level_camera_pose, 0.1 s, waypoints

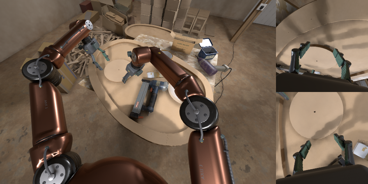R -56 592 485, -26 93 26, 71 0 70, 96. L -263 592 619, 35 93 -13, 35 0 94, 97. Camera 644, 0 85 52, 100 0 0
R486648371474593526571500570096 L434648405535593487535500594097

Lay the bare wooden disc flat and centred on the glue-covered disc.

R486651371 L434651405536593487534500594097
